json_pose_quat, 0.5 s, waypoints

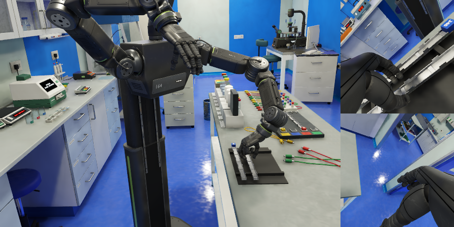R 507 -274 482, 0 0 -100, 100 0 0, 81, tips 13 -10 103, 18 89 104, 3 90 105, -11 90 102, -24 88 86. L 443 136 40, 0 0 -100, 72 69 0, 29, tips 12 -19 104, 20 -60 105, 5 -60 105, -8 -34 56, -18 -33 50. Base. Camera 1050 -807 614, -72 62 -32, 67 74 -6
{"right": {"position": [0.507, -0.274, 0.482], "rotation": [0.001, -0.707, -0.707, 0.000], "gripper": 0.081, "thumb": [0.013, -0.010, 0.103], "index": [0.018, 0.089, 0.104], "middle": [0.003, 0.090, 0.105], "ring": [-0.011, 0.090, 0.102], "little": [-0.024, 0.088, 0.086]}, "left": {"position": [0.443, 0.136, 0.040], "rotation": [0.002, -0.391, -0.920, -0.001], "gripper": 0.029, "thumb": [0.012, -0.019, 0.104], "index": [0.020, -0.060, 0.105], "middle": [0.005, -0.060, 0.105], "ring": [-0.008, -0.034, 0.056], "little": [-0.018, -0.033, 0.050]}, "base": [0.000, 0.000, 0.000]}

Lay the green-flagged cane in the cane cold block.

{"right": {"rotation": [0.000, -0.707, -0.707, 0.000]}, "left": {"position": [0.443, 0.136, 0.026], "thumb": [0.012, -0.018, 0.104]}}
